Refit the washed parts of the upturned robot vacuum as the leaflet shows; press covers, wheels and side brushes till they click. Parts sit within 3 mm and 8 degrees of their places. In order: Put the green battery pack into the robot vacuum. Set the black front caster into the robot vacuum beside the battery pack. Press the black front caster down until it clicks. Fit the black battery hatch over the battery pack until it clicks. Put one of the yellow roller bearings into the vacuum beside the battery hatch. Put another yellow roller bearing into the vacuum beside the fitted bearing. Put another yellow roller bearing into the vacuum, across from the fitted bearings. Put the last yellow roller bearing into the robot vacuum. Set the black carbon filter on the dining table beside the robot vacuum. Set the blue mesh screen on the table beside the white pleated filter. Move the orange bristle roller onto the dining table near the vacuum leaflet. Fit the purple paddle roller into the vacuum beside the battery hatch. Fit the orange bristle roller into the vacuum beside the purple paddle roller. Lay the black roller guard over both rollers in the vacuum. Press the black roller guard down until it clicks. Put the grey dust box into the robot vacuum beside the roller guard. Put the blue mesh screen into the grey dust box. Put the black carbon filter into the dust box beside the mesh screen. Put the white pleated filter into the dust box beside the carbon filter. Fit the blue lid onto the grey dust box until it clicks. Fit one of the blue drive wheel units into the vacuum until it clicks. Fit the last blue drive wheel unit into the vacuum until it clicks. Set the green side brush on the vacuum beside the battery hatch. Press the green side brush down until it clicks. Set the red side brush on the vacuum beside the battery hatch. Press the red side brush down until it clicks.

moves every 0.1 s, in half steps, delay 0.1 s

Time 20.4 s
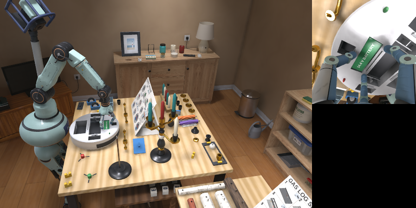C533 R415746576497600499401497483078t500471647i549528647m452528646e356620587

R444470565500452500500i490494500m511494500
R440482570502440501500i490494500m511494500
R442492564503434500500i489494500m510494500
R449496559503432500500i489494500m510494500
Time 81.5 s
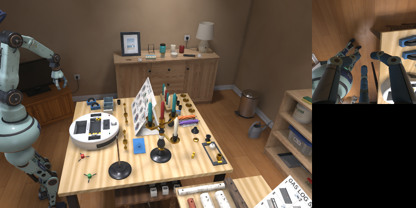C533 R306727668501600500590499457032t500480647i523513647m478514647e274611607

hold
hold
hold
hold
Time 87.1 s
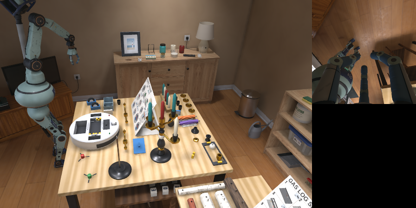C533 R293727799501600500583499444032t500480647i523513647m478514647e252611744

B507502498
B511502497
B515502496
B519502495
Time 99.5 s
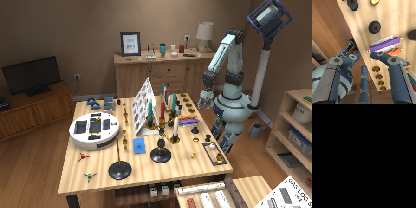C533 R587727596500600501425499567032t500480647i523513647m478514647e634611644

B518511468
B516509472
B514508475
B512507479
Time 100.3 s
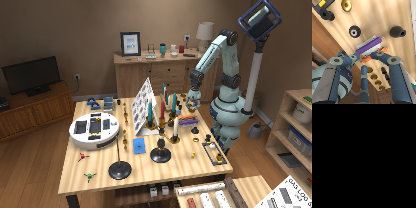C533 R569727597500600501436499576032t500480647i523513647m478514647e623611639

hold
hold
hold
hold
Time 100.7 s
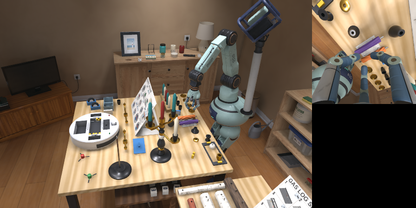C533 R569727597500600501436499577032t500480647i523513647m478514647e623611639

hold
B505499500
B518498501
B533496502
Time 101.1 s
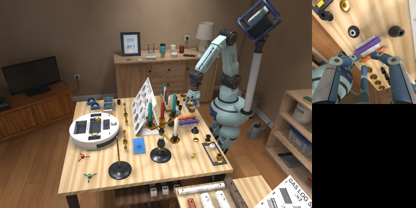C533 R568727597499600501436499577032t500480647i523513647m478514647e620611639

B541495502
B540495502
B529497502
hold
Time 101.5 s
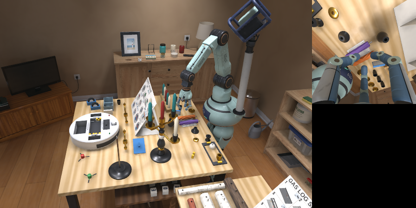C533 R550727595500600501435499576032t500480647i523513647m478514647e604611637

hold
hold
hold
hold
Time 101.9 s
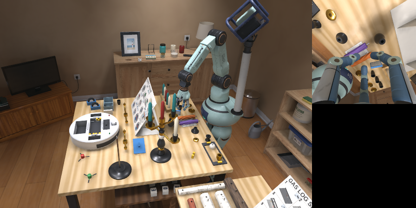C533 R551727595499600501435499576032t500480647i523513647m478514647e604611637

hold
hold
hold
hold
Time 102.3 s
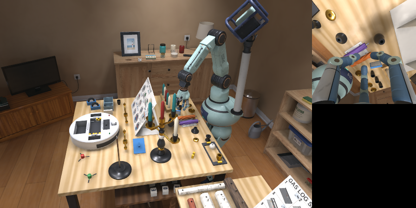C533 R550727595500600501435499576032t500480647i523513647m478514647e604611637

hold
R504504478500498500500t500495500i499499500m501499500
R510508452500494500500
R513512421500488500500
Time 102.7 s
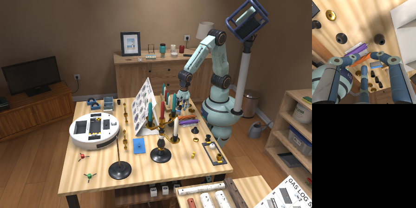C533 R551727592500600501434499575033t500478647i523513647m478513647e603612635

R515516403500484500500
R517518394498482499500
R520518391498478499500
R521520392497478500500
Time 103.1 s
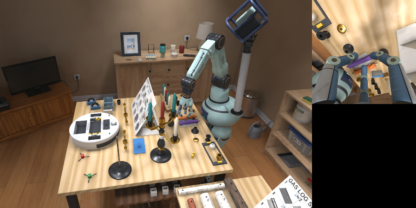C533 R554731571500600501425499567034t500475647i522512647m479513647e599618622

R520520394497478500500
R518520392497478500500
R518524392498478499500
R519530395498478499500
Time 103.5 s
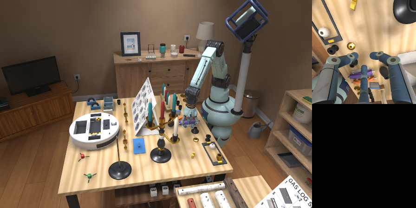C533 R559735547500600501415499553034t500475647i522512647m479513647e596626607

R519536395497482500500
R517548404497486500500
R513562416497490500500
R508566435
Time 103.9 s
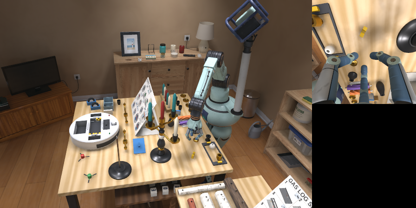C533 R563744526500600501409500542034t500475647i522512647m479513647e595640591

R504560452
R501544473
R500528487
R501512496
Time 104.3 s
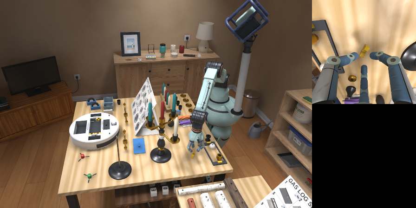C533 R564756517500600500409500541034t500475647i522512647m479513647e594649584

R501504498
hold
hold
hold
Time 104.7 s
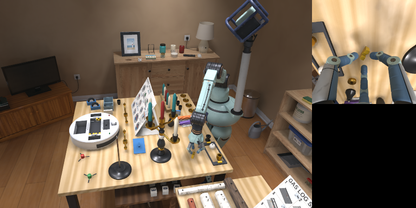C533 R564757516500600500409500541034t500475647i522512647m479513647e594649584

R494516501
R492532501
R493534499501502498500
R497524500
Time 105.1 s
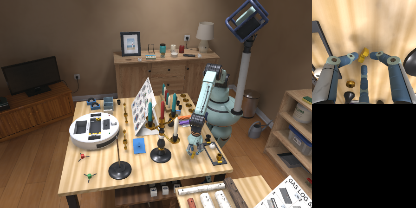C533 R563762516500600500409500542034t500475647i522512647m479513647e592652583

R500514500500500500500
hold
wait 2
Rt500504501i497499501m503498501
hold
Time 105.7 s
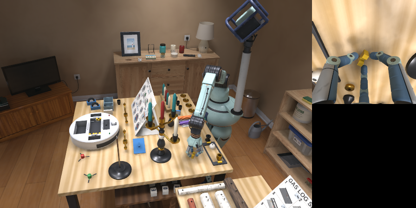C533 R563764516500600500409500542034t500476647i522512647m479513647e592653582

Rt500504501m503498500
Rt500505500i496497499m505497499
Rt500506499i495497499
Rt500507499
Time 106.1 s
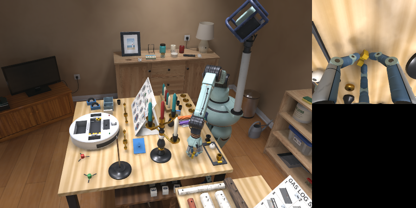C533 R563763516500600500409500542024t500481648i518510647m483510647e592653582

Rt500507499
Rt500507498i497497499m502498499
Rt500508497i496496498m502497499
Rt500510496i496494498m503495499
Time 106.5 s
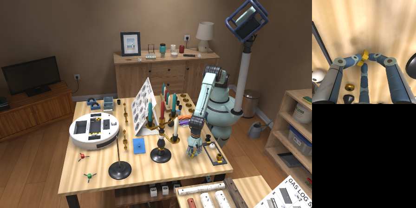C533 R563763516500600500409500542019t500485648i516511647m484510647e592653582

Rt500511495i496493498m504494498
Rt500512494i496492497m504493497
R500496500i496491497m504492497
R500480500
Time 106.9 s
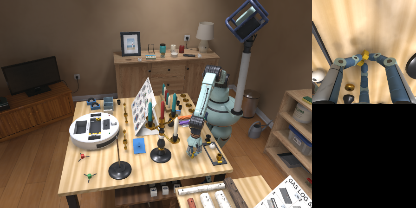C533 R563763516500600500409500542017t500487647i516511647m485510647e592653582

R500460500
R500434503500496500500
R498414509500494500500
R494412531500492500500
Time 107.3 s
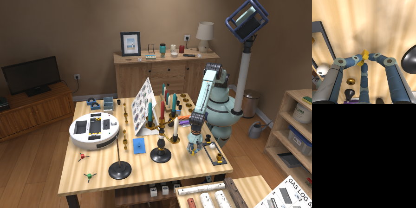C533 R563752517500600500408500540017t500487647i516510647m485509647e594646586

R490420555500492500500
R487434579501490498500
R485448587501490498500
R483458593501490498500
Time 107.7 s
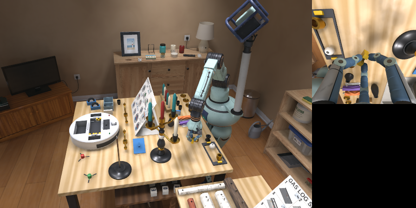C533 R560736530500600500406500534017t500487647i516510647m485509647e596631600

R484464594503490500500
R485466597502488501500
R485466597500488500500
R485466597501490498500
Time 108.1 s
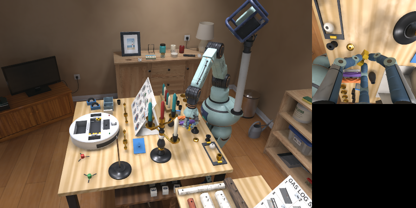C533 R557728551500600499403500526017t500487647i516510647m485509647e598620616

R483466596503490500500
R483466596503490500500
R483466596501490498500
R483468593501490498500
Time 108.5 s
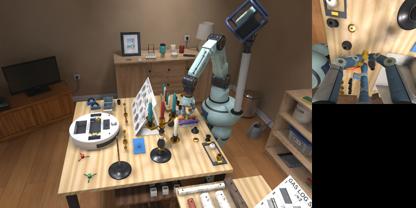C533 R553721572500600499402500518017t500487647i516510647m485509647e603613630

R482470590503492500500
R487474579503494500500
R489478563502496501500
R492484542
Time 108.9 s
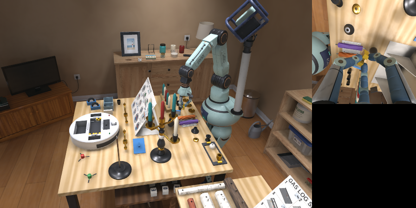C533 R550715591500600500401501513017t500487647i516510647m485509647e609610640

R495490526503498500500
hold
hold
R500500500
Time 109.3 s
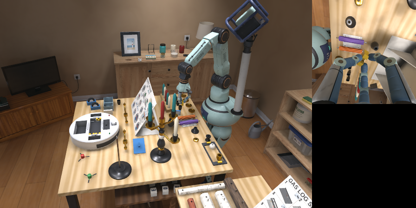C533 R549713595500600500401500512017t500487647i516510647m485509647e609609642

hold
hold
B495498502
B488493505
B479488509
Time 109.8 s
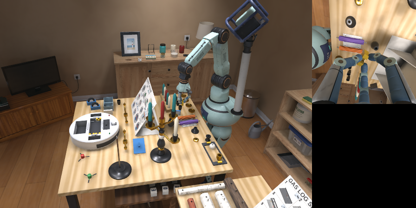C533 R550713595501600501401500511017t500487647i516510647m485509647e611609643

B471483512
B463478515
B456474517
B451471520
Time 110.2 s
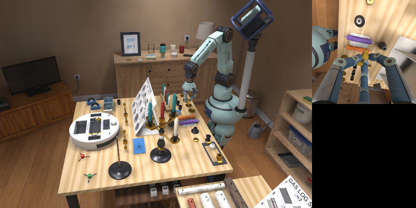C533 R564713603500600501400500507017t500487647i516510647m485509647e625609654

B448469522
B445467523
B442466524
B441465525
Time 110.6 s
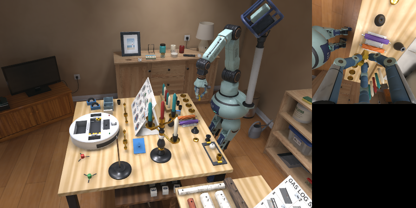C533 R588713617500600501400500501017t500487647i516510647m485509647e646609673

B442465524
B443466523
R499500502498500499500 B447469522
B452471521
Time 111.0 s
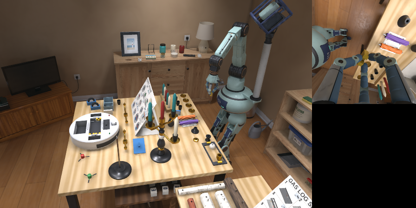C533 R613713635500600501400500493017t500487647i516510647m485509647e666609693

B457474518
B463478515
B470483512
B478487510
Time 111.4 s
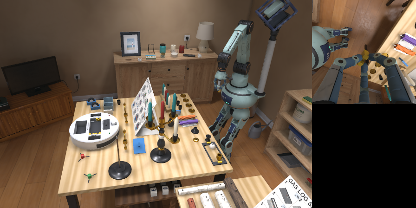C533 R630713648500600500401500488017t500487647i516510647m485509647e678609708

B486492506
hold
hold
hold
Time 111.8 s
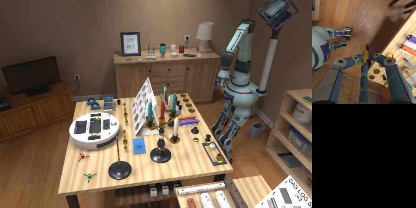C533 R634713652500600500401500487017t500487647i516510647m485509647e681609711

B499499500
hold
B500498502
B501497502
